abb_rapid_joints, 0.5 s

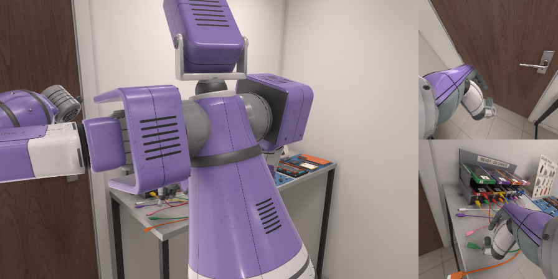R joints 26 13 -41 120 -20 -105 87, 409 -85 904, 18 18 -97, 67 -74 -1, 10, tips 18 30 106, 17 65 108, 7 44 74, -10 41 66. L joints 92 76 -68 139 54 -92 111, 420 261 1133, 24 -25 -94, -71 -71 0, 12, tips 18 -28 106, 18 -66 108, 6 -44 74, -10 -40 66. Torso joints 505. Base. Camera -469 435 1428, 74 -62 -27, -64 -77 1
T_ROB_R: MoveAbsJ [25.6,13.3,-40.7,120.2,-20.3,-104.5,86.7], vmax, fine, tool0;
T_ROB_R: g_MoveTo 9.8;
T_ROB_R: Set_thumb [17.5,29.5,106.4];
T_ROB_R: Set_index [17.5,64.5,108.0];
T_ROB_R: Set_middle [6.7,44.1,74.2];
T_ROB_R: Set_ring [-10.2,40.6,65.5];
T_ROB_L: MoveAbsJ [92.4,75.5,-68.0,139.5,54.1,-92.4,111.3], vmax, fine, tool0;
T_ROB_L: g_MoveTo 12.1;
T_ROB_L: Set_thumb [17.7,-27.7,106.0];
T_ROB_L: Set_index [17.5,-65.9,108.1];
T_ROB_L: Set_middle [6.4,-43.6,73.9];
T_ROB_L: Set_ring [-10.1,-39.9,65.7];
Set_torso [504.7];
Set_base [0.0,0.0,0.0];

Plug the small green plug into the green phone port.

T_ROB_R: MoveAbsJ [22.9,14.8,-42.9,116.0,-19.4,-95.1,86.5], vmax, fine, tool0;
T_ROB_R: g_MoveTo 10.1;
T_ROB_R: Set_thumb [18.1,29.0,106.1];
T_ROB_R: Set_index [17.4,64.6,108.0];
T_ROB_R: Set_middle [6.7,44.0,74.2];
T_ROB_R: Set_ring [-10.2,40.6,65.6];
T_ROB_L: g_MoveTo 12.5;
T_ROB_L: Set_thumb [17.8,-27.3,106.7];
T_ROB_L: Set_index [17.5,-66.1,107.4];
T_ROB_L: Set_middle [6.4,-43.8,74.1];
T_ROB_L: Set_ring [-10.1,-39.9,65.8];
Set_base [0.2,0.0,0.0];
